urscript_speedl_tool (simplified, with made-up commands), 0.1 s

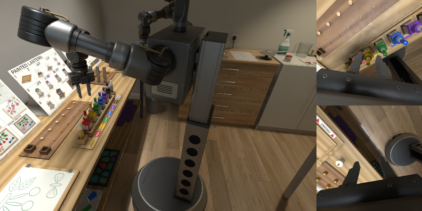R -88 494 1443, 0 100 0, 86 0 -51, 50. L -349 494 849, 0 100 0, 81 0 59, 35. Base. Camera 668, 3 54 84, 100 -5 0

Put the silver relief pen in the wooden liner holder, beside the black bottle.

halt
